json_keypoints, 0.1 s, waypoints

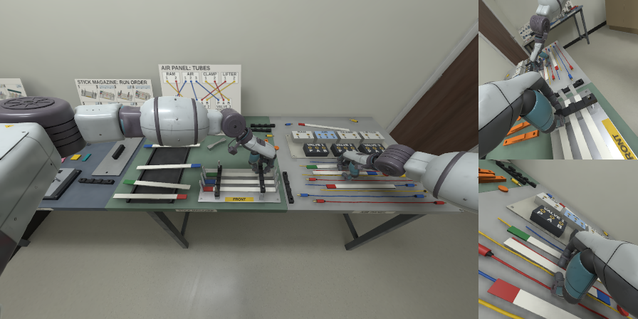R 664 -497 821, 0 0 -100, 100 -2 0, 5, tips 25 39 133, 27 74 135, 9 55 79. L 614 -94 909, -5 -2 -100, -5 100 -2, 4, tips 22 -41 153, 24 -74 155, 9 -56 78. Base. Head 0 48. Camera 196 0 1437, 67 0 -74, 0 -100 0
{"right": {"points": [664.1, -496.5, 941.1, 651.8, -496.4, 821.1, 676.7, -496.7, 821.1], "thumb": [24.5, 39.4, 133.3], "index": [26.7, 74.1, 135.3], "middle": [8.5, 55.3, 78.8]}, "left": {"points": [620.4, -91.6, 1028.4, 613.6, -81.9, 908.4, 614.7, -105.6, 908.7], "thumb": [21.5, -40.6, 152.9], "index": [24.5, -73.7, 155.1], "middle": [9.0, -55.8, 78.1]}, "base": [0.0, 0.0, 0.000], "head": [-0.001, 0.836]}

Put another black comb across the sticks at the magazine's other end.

{"right": {"points": [664.2, -497.7, 937.0, 653.2, -496.8, 817.1, 673.2, -497.0, 816.9], "thumb": [25.3, 47.2, 130.4], "index": [27.7, 68.1, 133.2], "middle": [8.5, 55.3, 78.7]}, "left": {"points": [620.4, -92.1, 1005.6, 613.7, -84.2, 885.6, 614.6, -104.1, 885.9], "thumb": [24.0, -51.5, 149.9], "index": [25.3, -62.6, 151.7], "middle": [9.0, -55.8, 78.0]}, "base": [0.4, -0.7, 0.001], "head": [0.000, 0.835]}
